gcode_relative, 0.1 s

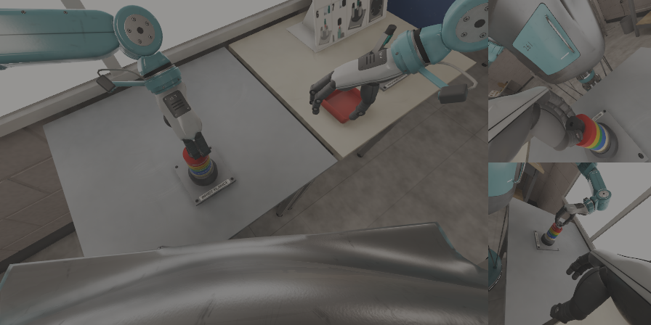R 405 -229 1004, 0 0 -100, 36 93 0, 62, tips 15 8 124, 22 85 125, 4 85 125. L 375 87 953, 0 0 -100, 83 55 0, 23, tips 16 -28 124, 21 -67 125, 4 -66 125. Base. Camera 125 -6 1357, 44 -4 -90, -9 -100 0

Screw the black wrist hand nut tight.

T1 G91 G1 X0.0 Y0.0 Z0.0 A0.0 B0.0 C0.0 S62.7
T2 G91 G1 X-0.4 Y0.4 Z-0.1 A-0.1 B0.1 C-11.2 S7.7
T2 M100 (middle) -0.7 0.6 -1.1
